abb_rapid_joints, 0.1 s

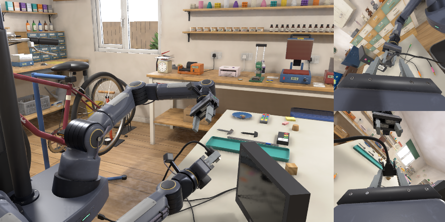R joints 7 106 79 80 -22 3 41, 501 315 946, 19 97 11, 58 -20 79, 39. L joints -92 -55 -89 74 -6 89 50, 431 396 1029, 25 -90 -34, -72 6 -69, 56. Torso joints 433. Camera 751 -470 1358, -45 84 -29, 88 47 0
T_ROB_R: MoveAbsJ [6.5,105.7,79.5,79.6,-22.0,2.5,41.0], vmax, fine, tool0;
T_ROB_R: g_MoveTo 38.8;
T_ROB_L: MoveAbsJ [-92.2,-54.6,-88.5,74.3,-6.0,89.4,49.6], vmax, fine, tool0;
T_ROB_L: g_MoveTo 55.9;
Set_torso [433.2];

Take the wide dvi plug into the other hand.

T_ROB_R: MoveAbsJ [5.6,105.3,77.1,80.6,-24.0,-6.4,38.6], vmax, fine, tool0;
T_ROB_R: g_MoveTo 29.1;
T_ROB_L: MoveAbsJ [-90.4,-53.2,-87.5,75.8,-5.9,88.5,49.9], vmax, fine, tool0;
